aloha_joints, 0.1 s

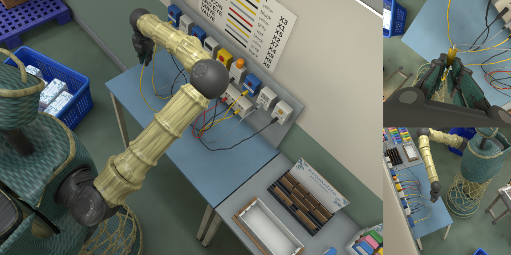R joints 125 16 62 101 -60 -69 59, 685 88 1131, 3 0 -100, 21 -98 1, 13. Torso joints 689. Base. Camera -40 -596 2272, 43 24 -87, 58 -81 6
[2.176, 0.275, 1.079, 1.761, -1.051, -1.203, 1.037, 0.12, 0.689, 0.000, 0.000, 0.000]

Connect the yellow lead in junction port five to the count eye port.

[2.175, 0.283, 1.022, 1.663, -1.032, -1.216, 1.182, 0.00, 0.689, 0.000, 0.000, 0.000]
